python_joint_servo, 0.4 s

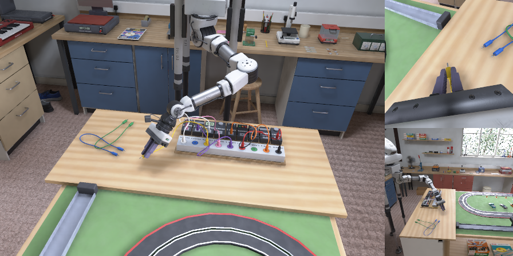R joints -45 84 107 101 117 34 -23, 837 -154 62, 49 -48 -73, -71 -70 -2, 12. Torso joints 673. Base. Camera 1761 160 890, -80 -11 -58, -15 99 2
arm.servo_j([-0.786, 1.458, 1.860, 1.764, 2.042, 0.593, -0.404])
arm.gripper.move(0.012)
torso.move(0.673)
base.move(0.000, 0.000, 0.000)

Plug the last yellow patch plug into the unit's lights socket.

arm.servo_j([-0.860, 1.613, 1.688, 1.689, 1.297, 0.965, 0.515])
arm.gripper.move(0.000)
torso.move(0.672)
